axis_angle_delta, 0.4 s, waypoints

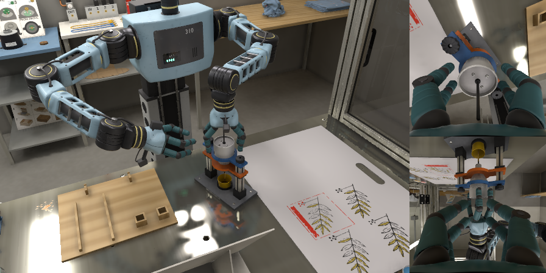R 496 -180 235, 9 90 -42, -100 10 -1, 30, tips 19 -23 131, 19 23 131, -19 23 131, -19 -23 131. L 507 -57 185, 0 0 -100, -47 -88 0, 79, tips 18 48 131, 19 -48 131, -19 -48 131, -19 48 131. Base. Camera 1208 -498 794, -72 39 -57, 49 87 -4

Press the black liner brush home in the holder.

right position: -0.2 0.0 0.1; rotation: -0.08 -1.00 -0.04 0.1; index: 0.0 0.0 0.0; middle: 0.0 0.1 0.0; ring: 0.0 0.0 0.0
left position: -1.6 0.7 5.1; rotation: -0.18 -0.94 -0.29 0.1; gripper: 4.8; thumb: 0.0 -1.8 0.0; index: 0.0 1.7 0.0; middle: 0.0 1.7 0.0; ring: 0.0 -1.7 0.0
base: 0.0 0.0 0.0
